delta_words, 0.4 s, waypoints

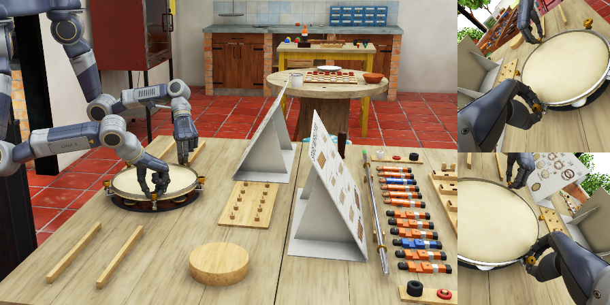R -222 583 1332, -1 100 0, 79 0 61, 14, tips 15 33 124, 24 62 125, 6 61 125, -10 41 57, -22 41 52. L -164 583 1615, 0 100 0, -24 0 97, 13, tips 16 -32 124, 23 -61 125, 6 -60 125, -10 -41 57, -22 -41 52. Base. Camera 654, 0 33 94, 100 1 0

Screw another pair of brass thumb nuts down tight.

R right 1 up 1 away 1 cw 49 close 14t503520493i498490497m500490496r499501499l500500500 L left 1 near 1 cw 49 close 13t500481493i499508498m500509496r500499499l500499499 B500500500
